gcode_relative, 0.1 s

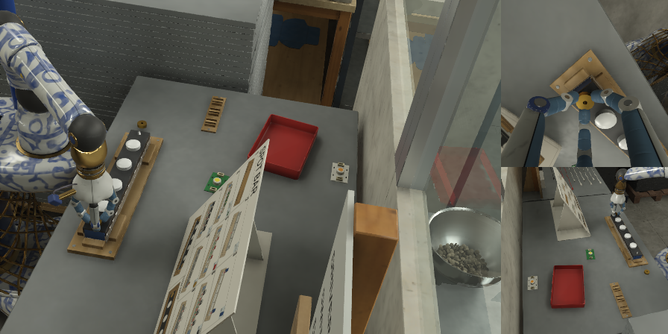R 323 -394 69, 0 -1 -100, -28 96 -1, 21, tips 0 -18 146, 17 9 146, -15 9 146. Base. Camera 652 -1353 1110, 0 76 -65, 99 8 10

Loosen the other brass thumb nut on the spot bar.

G91 G1 X0.0 Y0.0 Z0.0 A0.0 B0.0 C-1.0 S6.7
M100 (thumb) 0.0 -6.0 3.0
M100 (index) 8.0 5.0 4.0
M100 (middle) -9.0 3.0 4.0
